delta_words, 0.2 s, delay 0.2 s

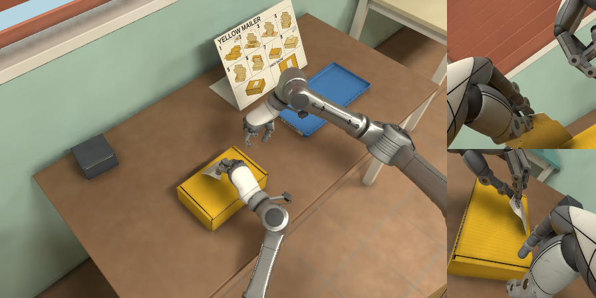R 107 965 773, 0 100 0, -93 0 -36, 20, tips 14 25 134, 16 76 135, 7 47 80, -11 44 71. L 7 958 665, -53 55 64, 35 83 -43, 0, tips 17 -43 134, 25 -55 135, 6 -55 135, -12 -50 131. Base. Camera 1901, 0 79 61, 100 0 0

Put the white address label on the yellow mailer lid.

R right 1 open 1t500500500i500501501m500500499r500500500 L right 10 down 20 near 9 tipaway 0t495491497i499506498m500503499r500500500 B500500500
